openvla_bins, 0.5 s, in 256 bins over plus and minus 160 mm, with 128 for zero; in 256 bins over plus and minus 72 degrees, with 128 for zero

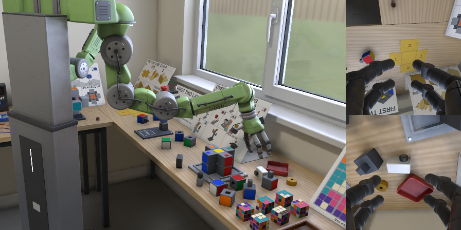R 351 146 1417, 32 91 25, -24 -17 96, 67, tips 18 -41 146, 18 41 147, -18 41 146, -18 -41 147. L -344 -266 1983, 9 80 60, -45 -50 74, 26, tips 19 21 146, 18 -21 146, -18 -21 147, -18 21 146. Base. Camera 680, 3 -95 -31

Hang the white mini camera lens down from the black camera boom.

136 143 128 127 127 128 135 128 128 128 128 128 128 128 128 128 128 128 128 128 128 128 128 128 128 53 128 128 128 128 128 128 128 128 128 128 128 128 128 128 128
